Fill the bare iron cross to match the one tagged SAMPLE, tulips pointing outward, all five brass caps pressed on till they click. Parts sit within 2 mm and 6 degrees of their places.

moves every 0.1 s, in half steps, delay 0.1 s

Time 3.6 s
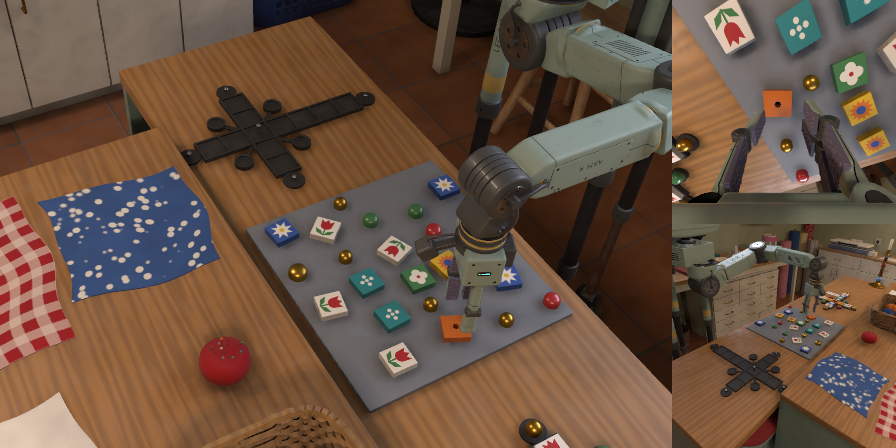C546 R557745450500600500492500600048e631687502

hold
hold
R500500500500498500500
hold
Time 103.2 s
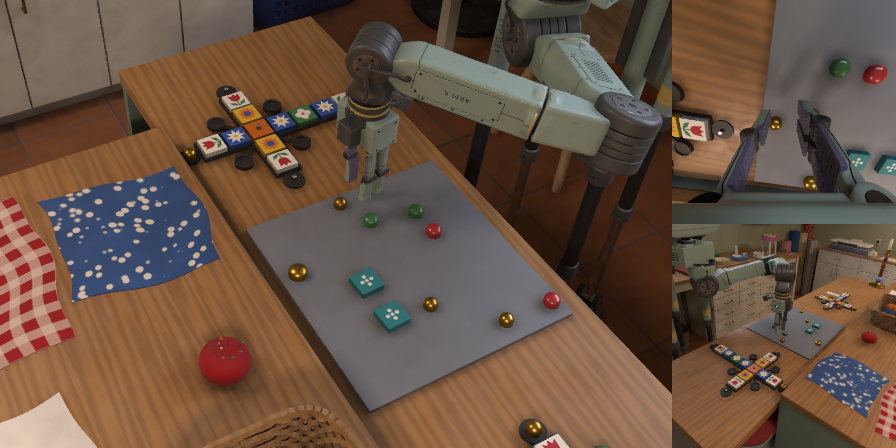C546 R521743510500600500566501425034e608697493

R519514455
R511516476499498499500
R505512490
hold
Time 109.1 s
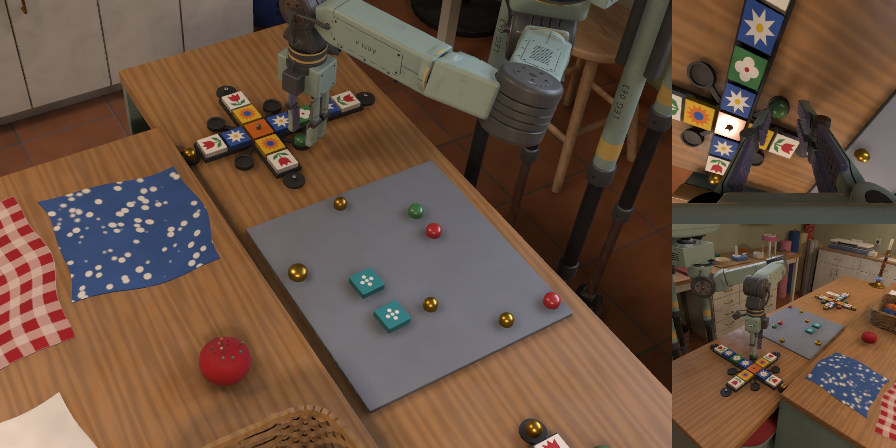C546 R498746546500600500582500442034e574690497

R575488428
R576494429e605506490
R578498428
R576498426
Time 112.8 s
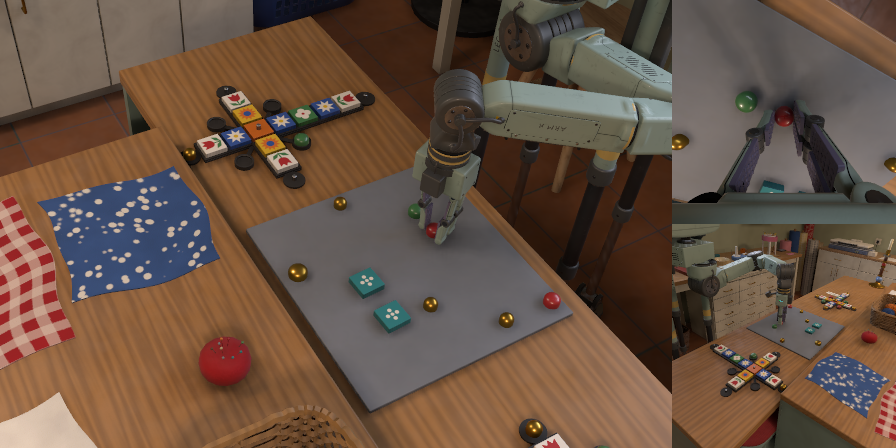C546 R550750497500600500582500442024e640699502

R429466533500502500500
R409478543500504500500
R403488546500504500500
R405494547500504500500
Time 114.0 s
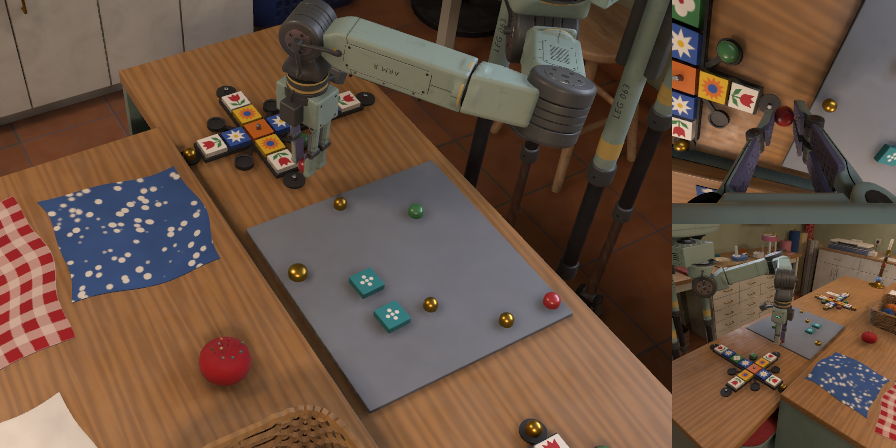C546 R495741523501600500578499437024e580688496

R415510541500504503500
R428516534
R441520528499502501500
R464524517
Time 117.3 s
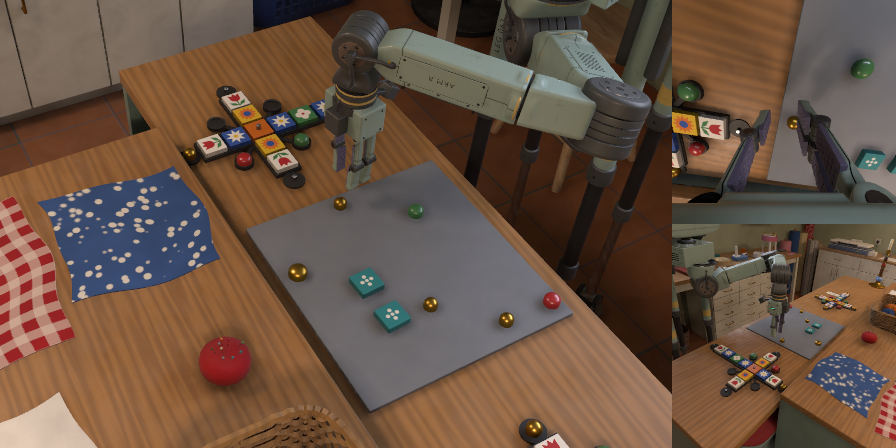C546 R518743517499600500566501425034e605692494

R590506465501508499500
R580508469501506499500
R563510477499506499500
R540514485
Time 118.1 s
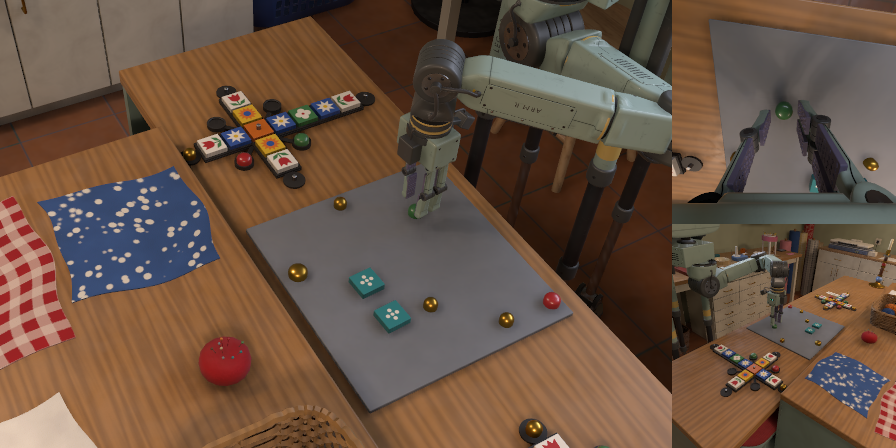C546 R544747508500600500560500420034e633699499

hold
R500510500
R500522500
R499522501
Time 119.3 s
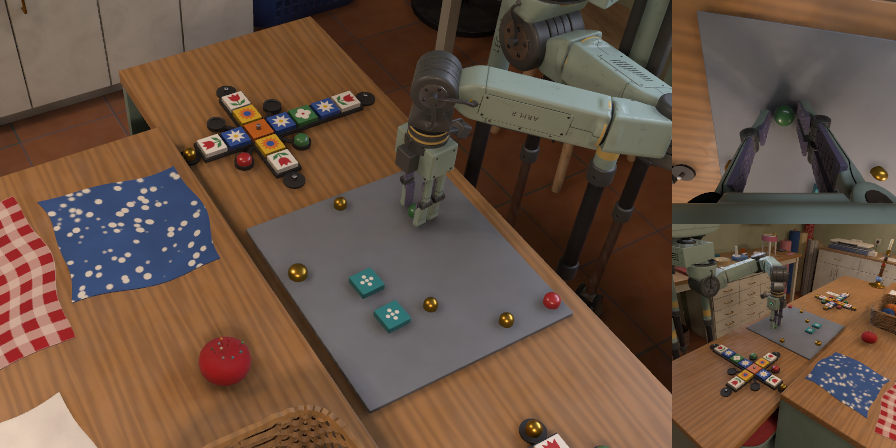C546 R543751508500600500560500420030e633701498

hold
hold
hold
hold
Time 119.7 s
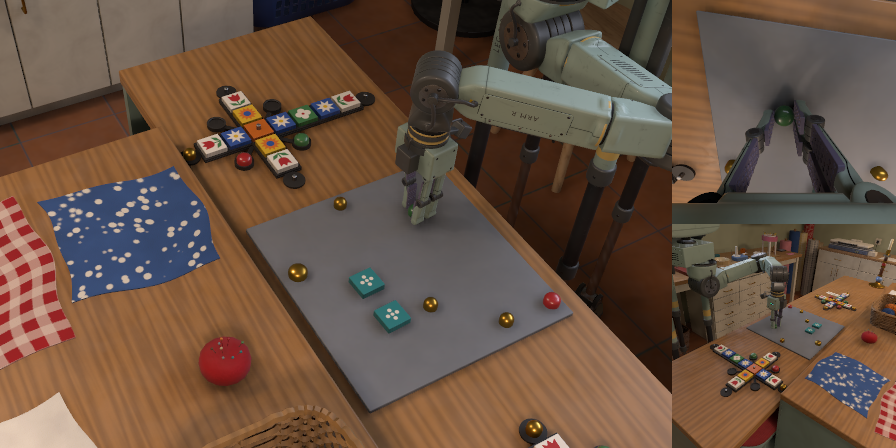C546 R543751508500600500560500420024e633701498

hold
R496480504
R484462509500502500500
R458460525
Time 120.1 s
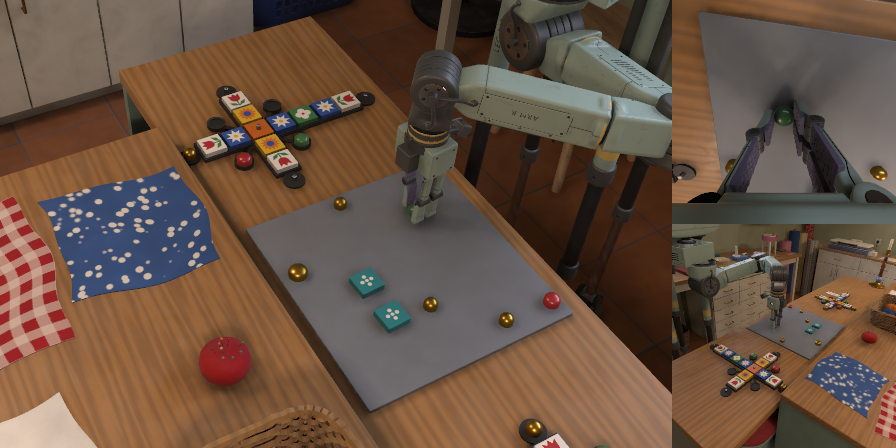C546 R543750508500600500560500420024e632700498

R431468540501502499500
R413478551500502500500
R409486555500504500500
R409492555
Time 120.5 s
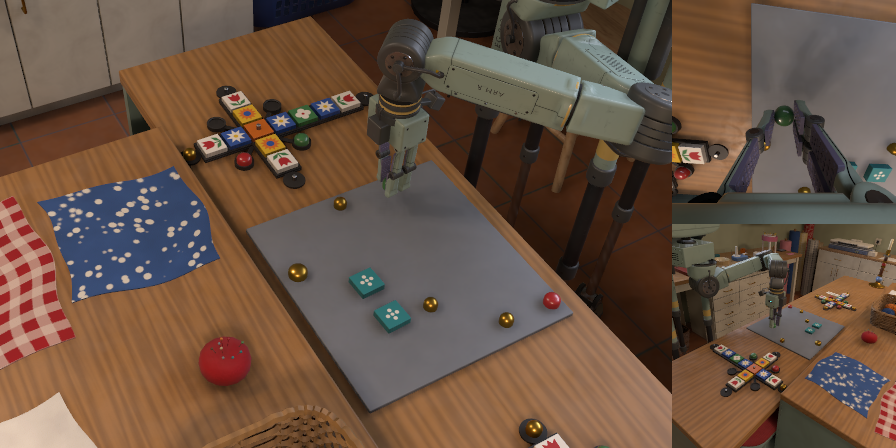C546 R530742516501600500559499419024e617693495

R407496556500504503500
R407498556
R409498555501504501500
R409500555
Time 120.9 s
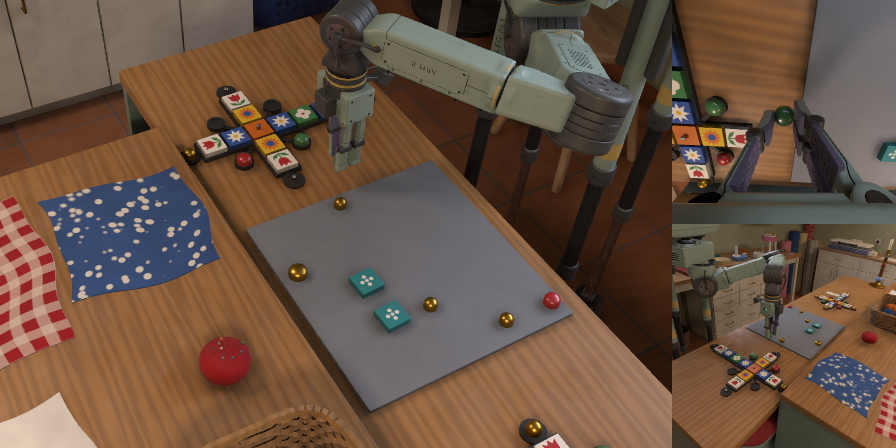C546 R510741528501600500557499418024e593689494

R407500556500502503500
R407500556500504503500
R410502553
R406504554499504501500
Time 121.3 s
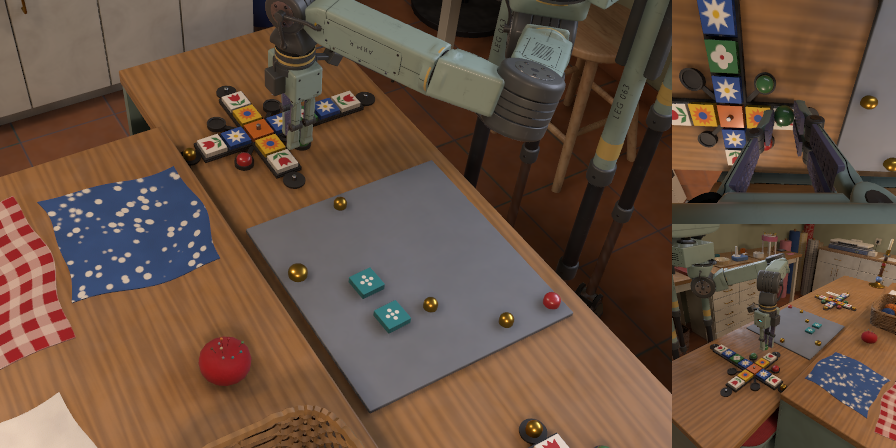C546 R490741540501600500555500416024e570688499

R406504554499504501500
R410506553
R419512548500502503500
R431516540
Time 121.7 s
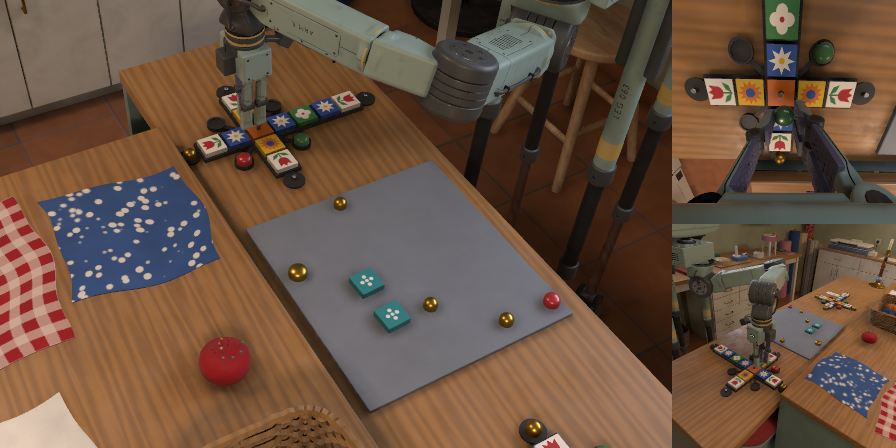C546 R470742552501600500553499415024e549689509

R444520530500502503500
R465524519
R483526508
R494516503
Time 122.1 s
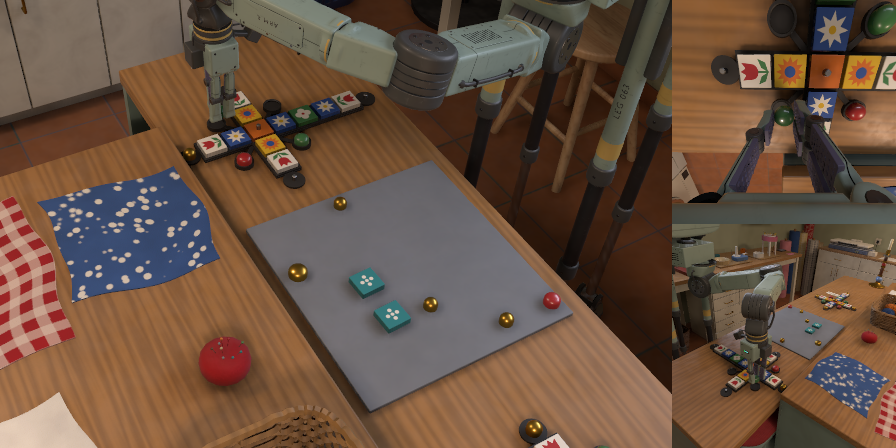C546 R458746559500600500552500414024e538692517

hold
R501500499
hold
hold
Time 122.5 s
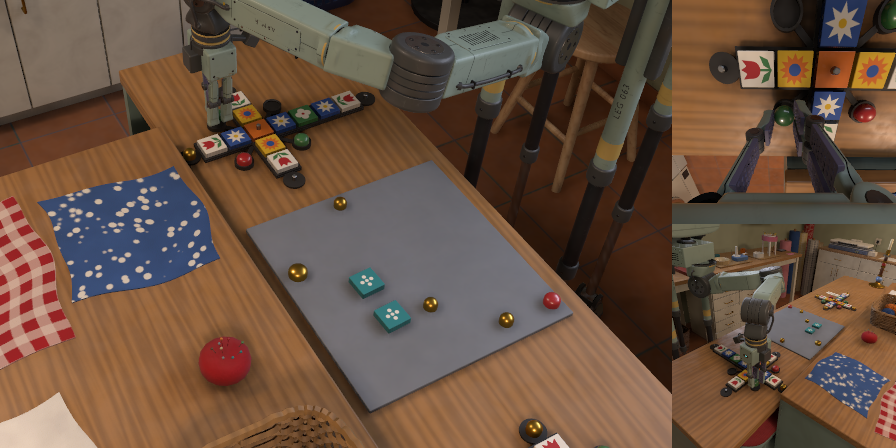C546 R457748559500600500552500414024e537693517

hold
R499506499500502497500
R499514499
R499516499
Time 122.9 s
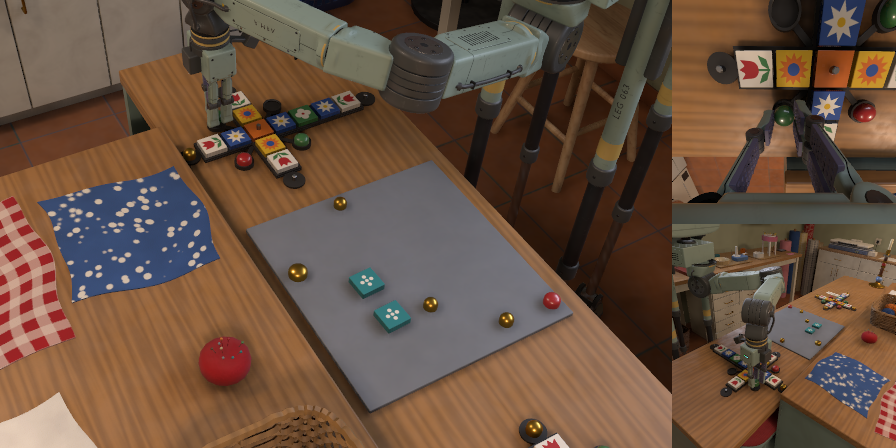C546 R457749559501600500551500414024e537693518

R500514500
R500508500
R500504500500500500510
hold
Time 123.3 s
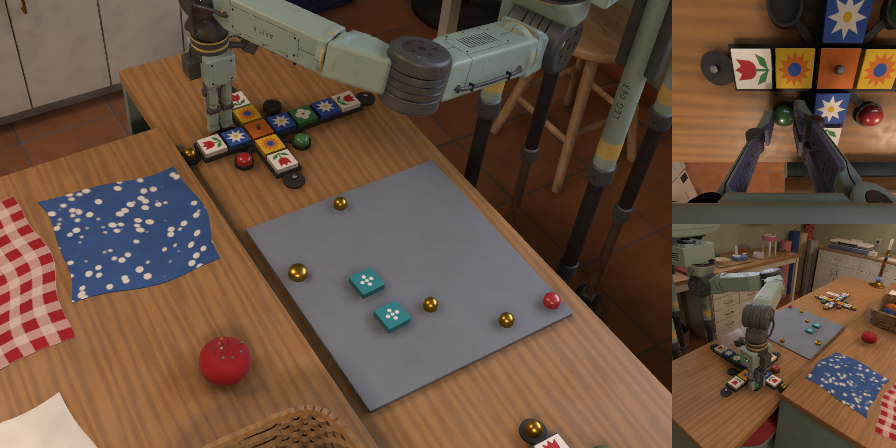C546 R457752559501600500551499414024e537695517

R500500500
hold
hold
hold
R503480497500498500500
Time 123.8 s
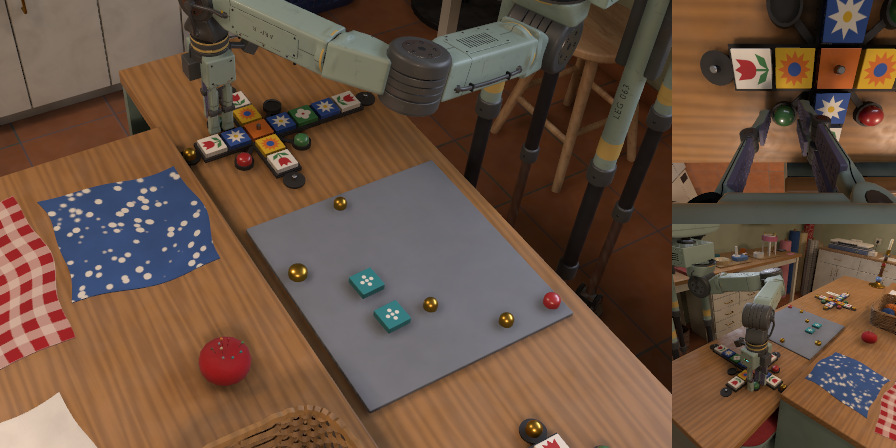C546 R457752559501600500551499414034e536695517

R513460491
R541458470500492500500e542468475
R570472452500486500500
R586482440500482500500
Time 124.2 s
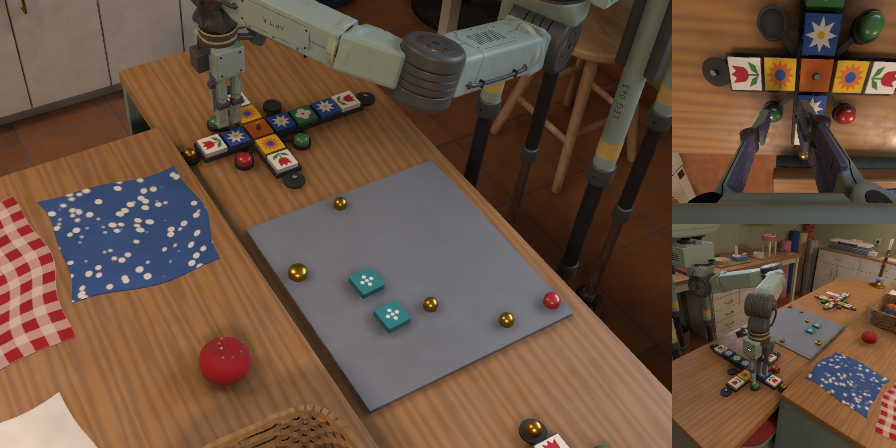C546 R463745555501600500555499416034e541691515

R590488435501482499500
R592494434501482499500
R593498436501482499500
R593500436501482499500
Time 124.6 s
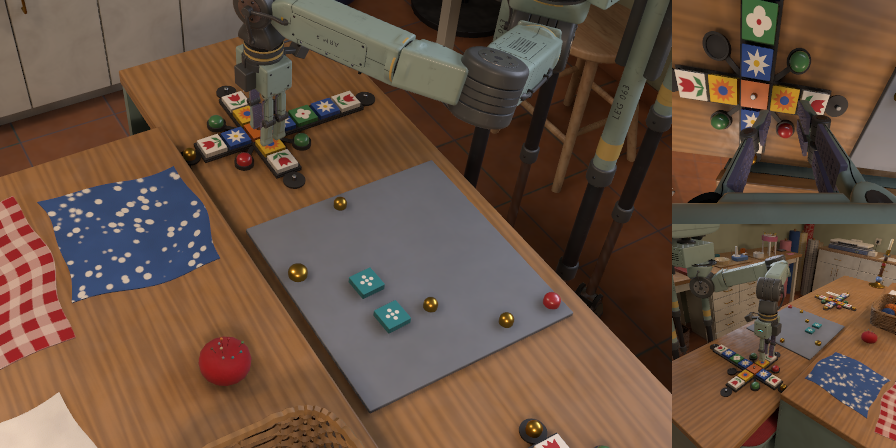C546 R482743541500600500565500424034e561688503

R594500434499480499500
R590500435499482499500
R590502435500482497500
R593502433501482499500
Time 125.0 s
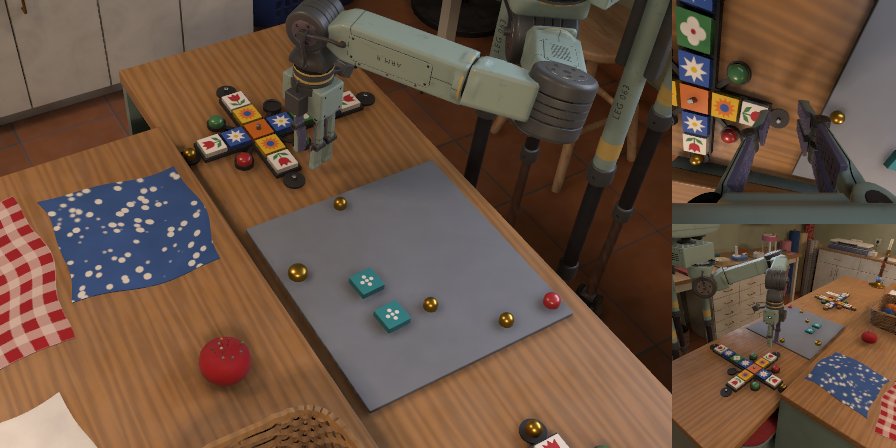C546 R502742527500600500575500434034e584687496

R592500437501482499500
R592500437500482497500e607500504
R590500435499482499500
R592500434499482499500
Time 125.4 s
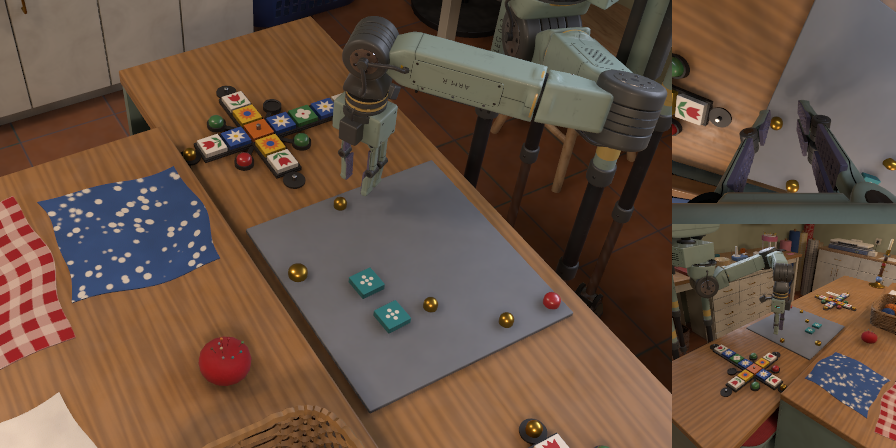C546 R524742511500600500584500446034e613689496

R593500433500480500500
R593500436501480499500
R592500437500482497500
R590500435499482499500
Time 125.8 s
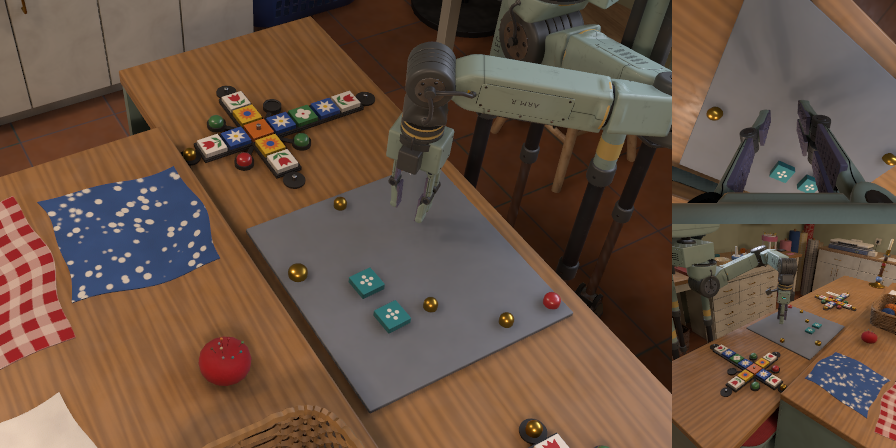C546 R542742499500600501590501457034e630691500

R592500434499482499500
R589500437499482499500
R590502435499482499500
R590502435500482500500e555506539
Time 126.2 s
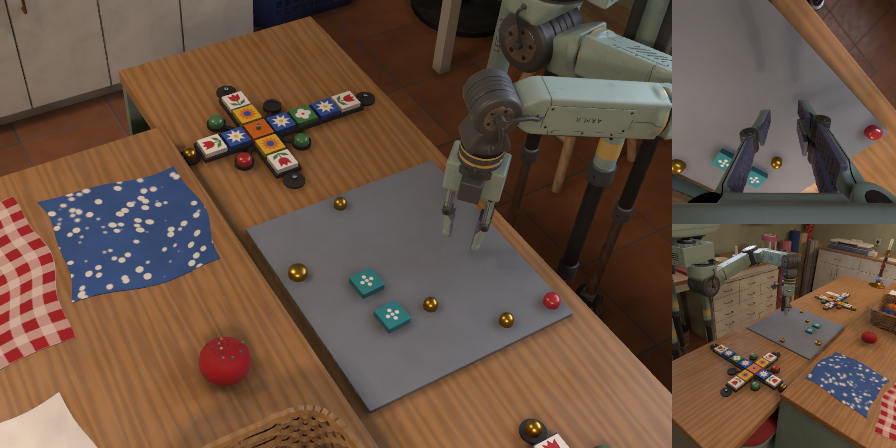C546 R562743485500600500595500470034e647695507

R590502435500482500500
R587502438499482499500
R584504441499484499500
R573508449499486499500
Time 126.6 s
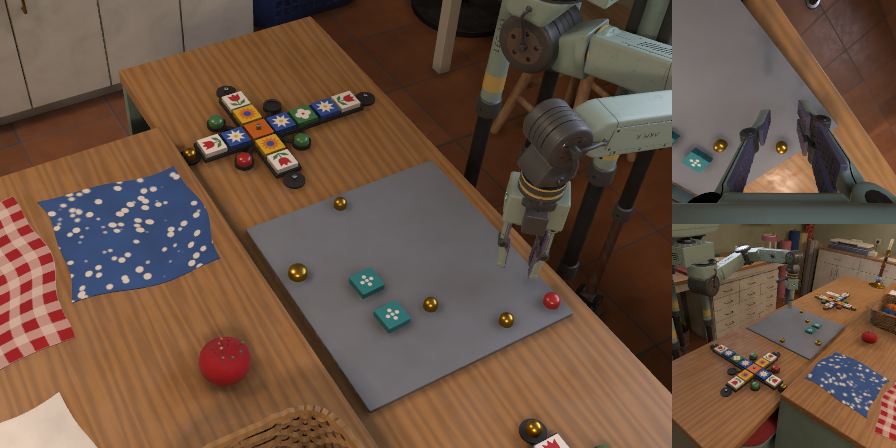C546 R581743471499600500599501483034e658697515

R560510458499488499500
R539514472499492499500
R520516484500496500500
R507510493
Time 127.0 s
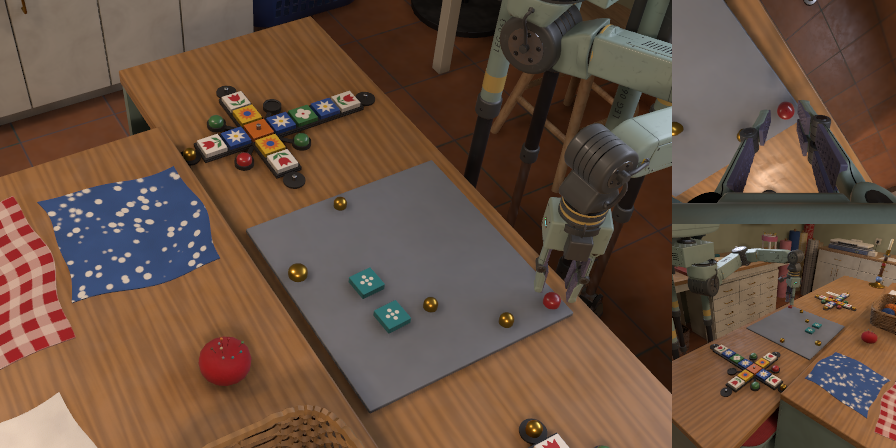C546 R593746464500600500600500491034e662699519

hold
R500500500499500499500
hold
R499502501
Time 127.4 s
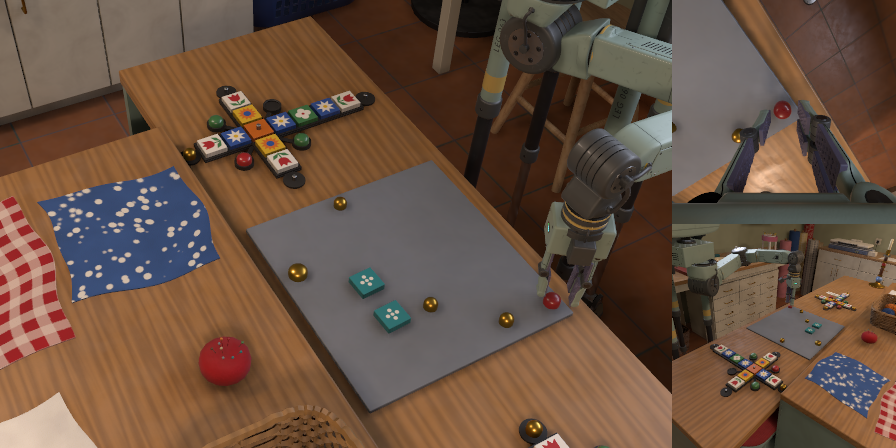C546 R593746463500600500600500491034e663700519

R497512503
R496520501
R497520500
R500516500
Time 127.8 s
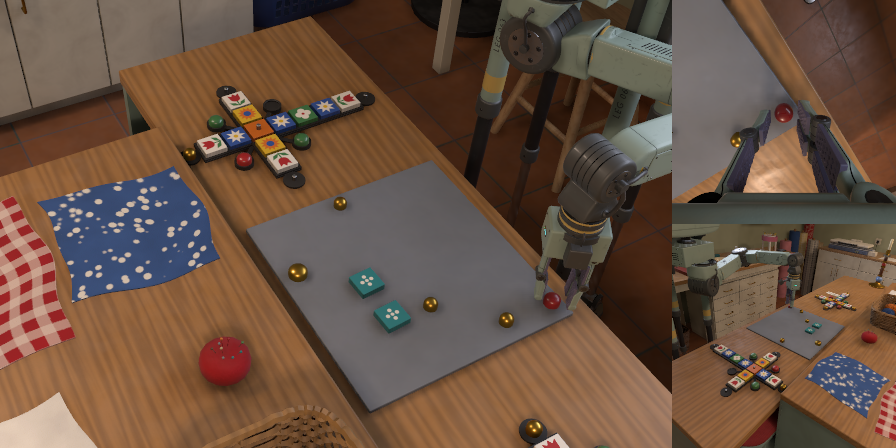C546 R593749463500600500600500491034e663701519

R501510501
R500504500
hold
R500500500500500500466
hold
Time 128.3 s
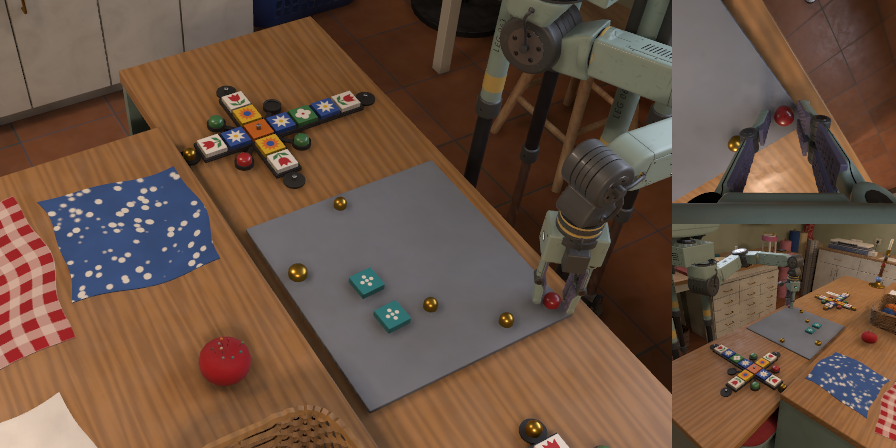C546 R593751463500600500600500491034e663702519

hold
hold
hold
hold
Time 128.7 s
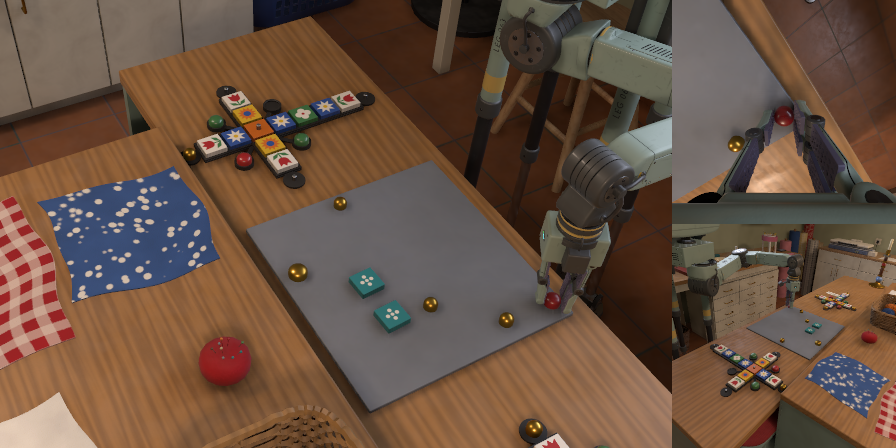C546 R593751463500600500600500491025e663702519

hold
hold
hold
hold
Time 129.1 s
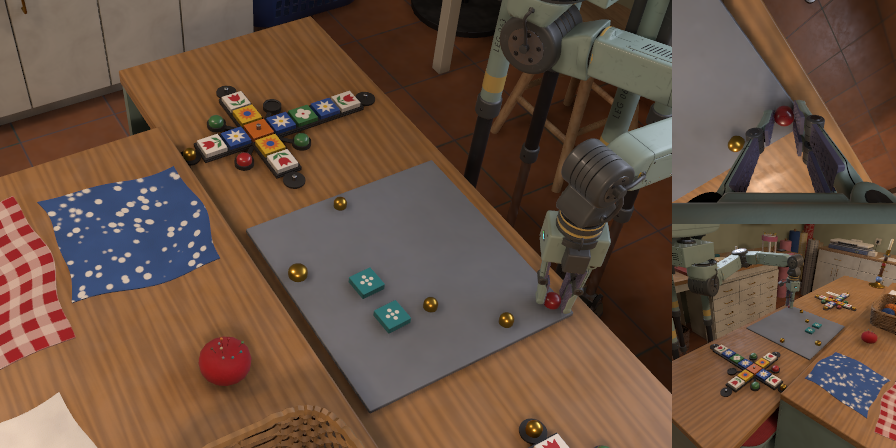C546 R593751463500600500600500491024e663702519

R494480505500498500500
R484462515500496500500
R462458538500490500500
R438466560500484500500
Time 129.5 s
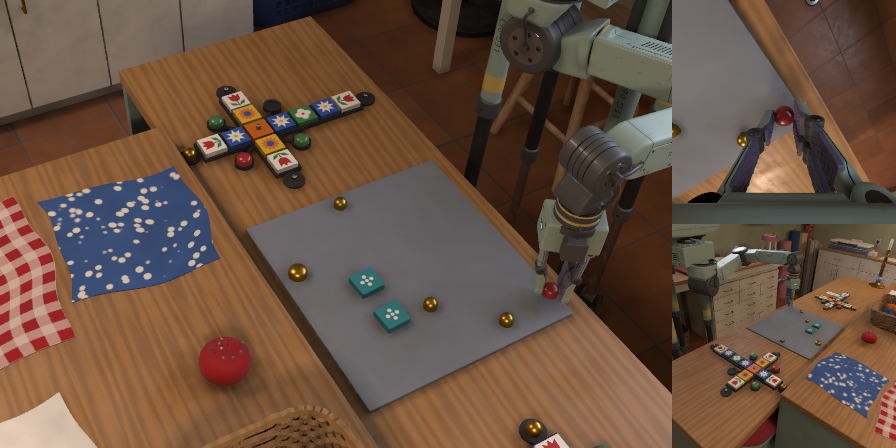C546 R590746466500600500600500494024e662700519

R425478575500480500500
R421488579501478501500
R419494580501478501500
R419496578503478500500
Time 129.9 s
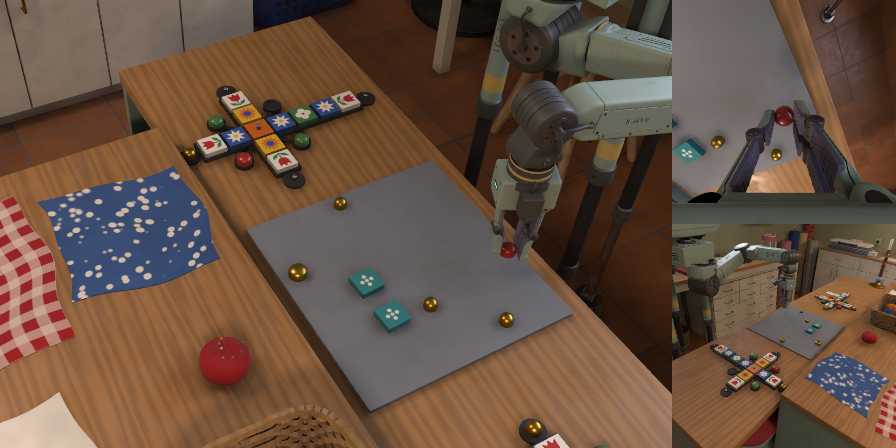C546 R574742482500600499600500509024e658693516

R418498579503478500500e451464474
R419500580501478501500
R419500580501478501500
R418500582501478501500e431496458
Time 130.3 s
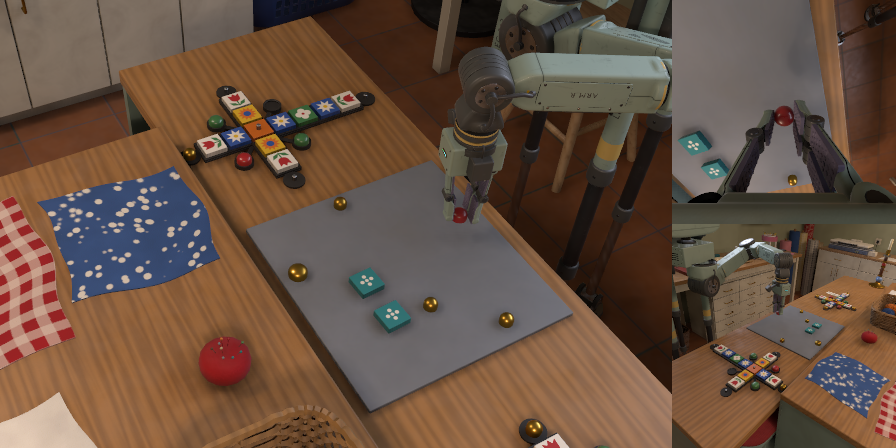C546 R556741499501600500597500525024e647686511

R419500580501478501500e422500457
R416500580501478501500e411502457
R418500579501478501500e404502461
R419500580501478501500e398496469
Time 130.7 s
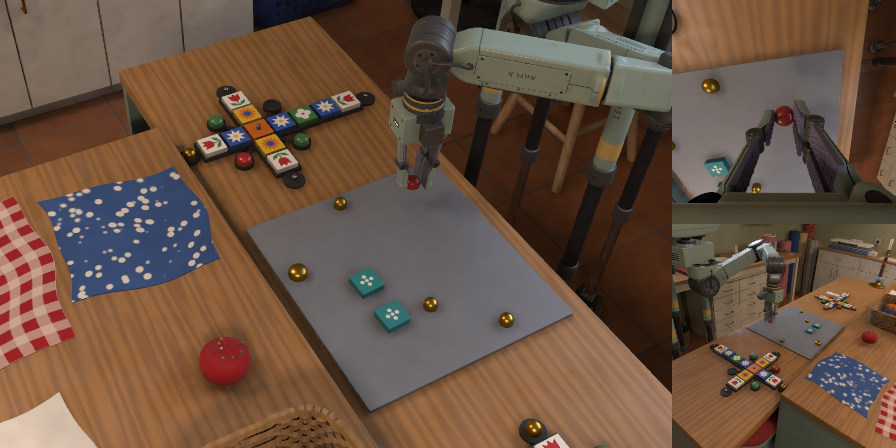C546 R539741516501600500591499540024e630684502

R421500579499478501500e392502472
R416500580499478501500e386504477
R416500580501478501500e379514484
R421500579501478501500e383506497
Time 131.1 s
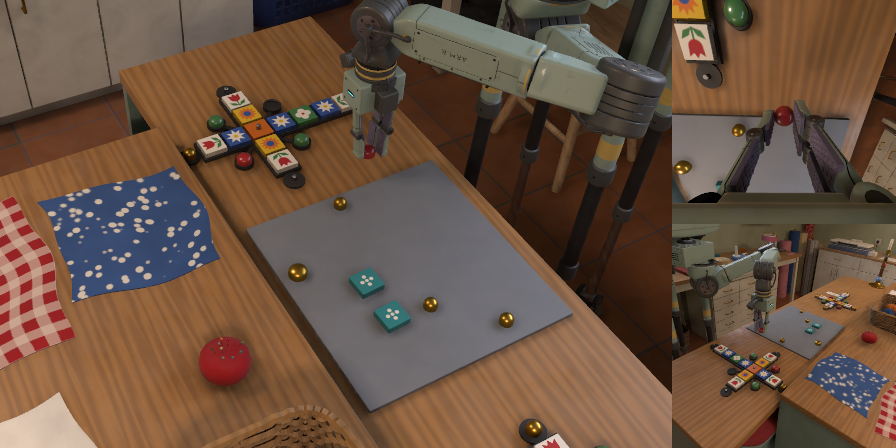C546 R521741534501600499584500555024e606684496

R421500579501478501500e385492511
R419500578500478503500e383506515
R418502579500478503500e383510524
R419506578500478500500
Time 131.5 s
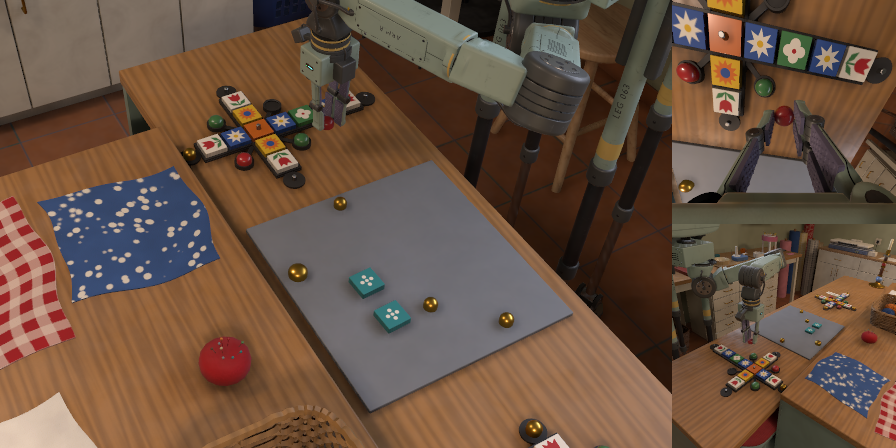C546 R504741551500600500574500568024e580685497

R424506576500478500500
R426508574500480503500e406508540
R435514563500484503500e417530534
R449520548501486501500e437528529
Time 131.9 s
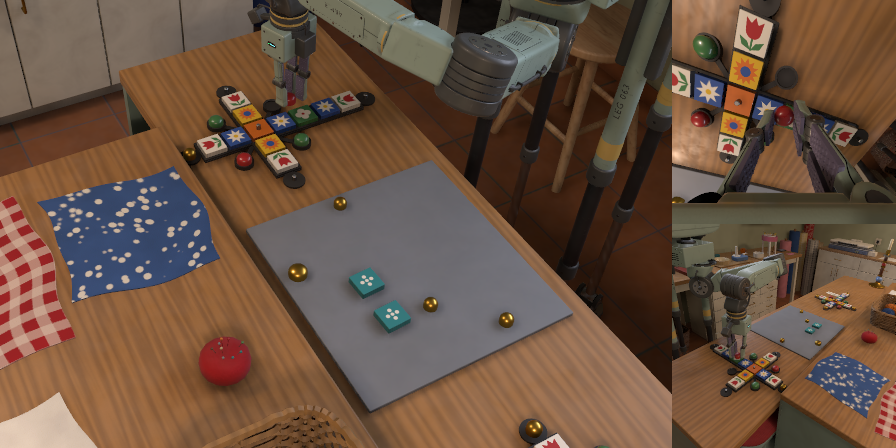C546 R487743567501600500562500578024e556685506

R468524530501490501500
R484524515
R494516503
R497506500
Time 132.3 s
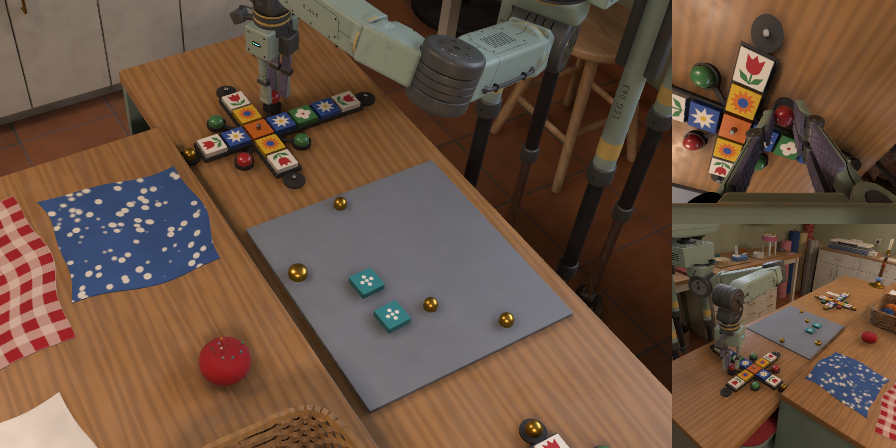C546 R481748573500600500558500582024e547689511

R500500500
hold
R500500500
R501506499
R501512499499500499500
R500516500
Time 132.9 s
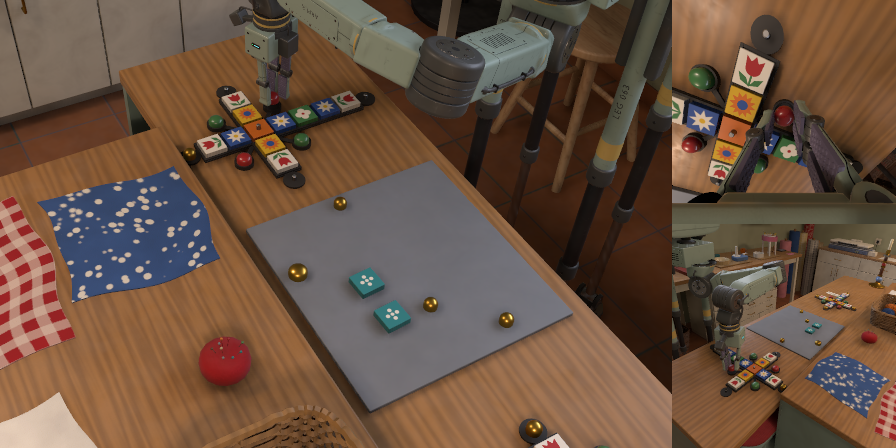C546 R481749573500600500558500582024e546690511

R500514500
R500510500
R500504500500500500510
hold
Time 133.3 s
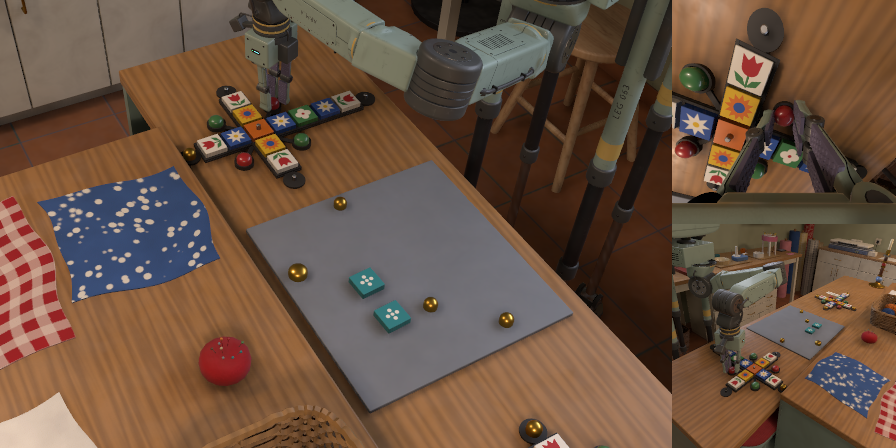C546 R481751573501600500558500582024e546691511

hold
hold
hold
hold
